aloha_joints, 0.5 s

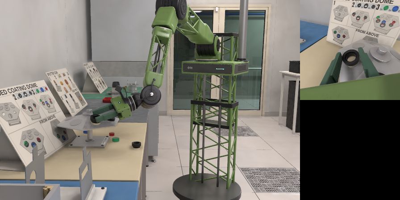R joints -8 72 82 -122 57 -41, 1140 -30 136, 73 -62 -29, -55 -78 30, 46. Torso joints 895. Base. Camera 2095 844 417, -83 -53 -16, -54 84 0
[-0.133, 1.250, 1.439, -2.131, 1.003, -0.719, 0.44, 0.895, 0.000, 0.000, 0.000]

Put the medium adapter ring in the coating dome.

[-0.131, 1.257, 1.438, -2.132, 1.004, -0.723, 0.35, 0.895, 0.000, 0.000, 0.000]
